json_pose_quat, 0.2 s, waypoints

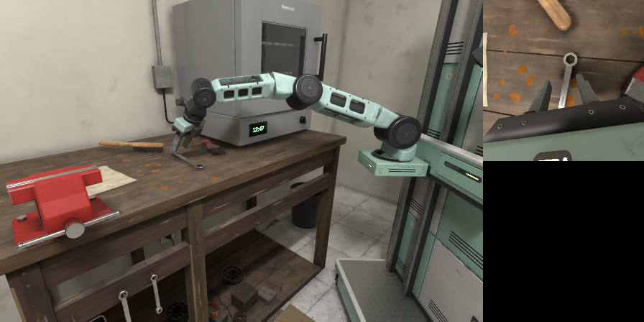R 1009 -48 824, 46 -24 -86, -45 -89 1, 48. Camera 748 852 1090, 4 -94 -33, -100 -4 0
{"arm": {"position": [1.009, -0.048, 0.824], "rotation": [0.064, 0.937, -0.224, 0.259], "gripper": 0.048}}

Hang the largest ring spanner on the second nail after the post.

{"arm": {"position": [1.009, -0.049, 0.817], "rotation": [0.065, 0.937, -0.225, 0.259]}}
